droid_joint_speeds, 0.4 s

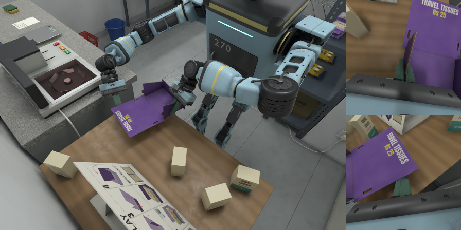R joints 71 39 -52 72 -83 61 -51, 618 -199 945, 27 69 -67, 92 -40 -4, 0. L joints 110 14 -106 110 -123 75 95, 471 -6 974, 50 -7 -86, -15 -99 0, 2. Torso joints 480. Base. Camera 863 370 1644, -45 -42 -79, -72 70 3

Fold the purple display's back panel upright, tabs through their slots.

[0.09, 0.20, 0.03, 0.43, -0.01, 0.09, 0.36, 1.00, 0.00, 0.00, 0.00, 0.00, 0.00, 0.00, 0.00, 1.00, 0.000, 0.000, 0.000, 0.000]
